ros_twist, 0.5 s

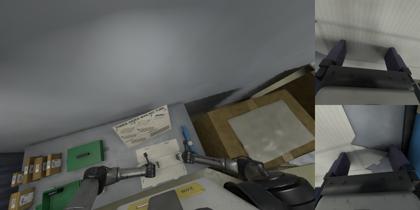R 101 -206 13, 0 2 -100, -11 -99 -2, 94. L 96 68 14, 0 0 -100, 0 -100 0, 94. Base. Camera 215 -16 1000, 36 -10 -93, -27 -96 0

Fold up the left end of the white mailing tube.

right_twist: {linear: {x: 0.004, y: 0.002, z: 0.014}, angular: {x: -0.02, y: 0.42, z: 0.01}}
right_gripper: {position: 0.094}
left_twist: {linear: {x: 0.000, y: 0.000, z: 0.000}, angular: {x: 0.00, y: 0.00, z: 0.00}}
left_gripper: {position: 0.094}
cmd_vel: {linear: {x: 0.000, y: 0.000}, angular: {z: 0.000}}
